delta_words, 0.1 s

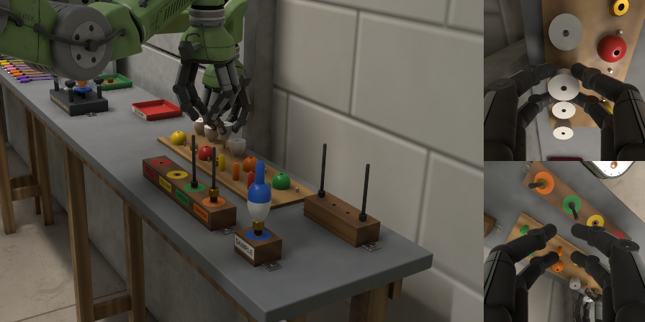R -54 331 1092, 0 100 0, -94 0 35, 15, tips 19 -16 147, 18 16 147, -18 15 146, -18 -15 146. L -29 446 1364, 0 100 1, -85 1 -52, 14, tips 19 14 146, 18 -16 146, -18 -16 146, -18 15 146. Base. Camera 500, 1 36 93, 100 -2 0

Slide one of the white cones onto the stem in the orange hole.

R right 39 up 18 near 18 tipaway 0 open 1t500500500i500501500m500500500r500501500 L left 2 up 28 near 32 cw 1 close 14t500497499i500503499m500504499r500497499 B500500500
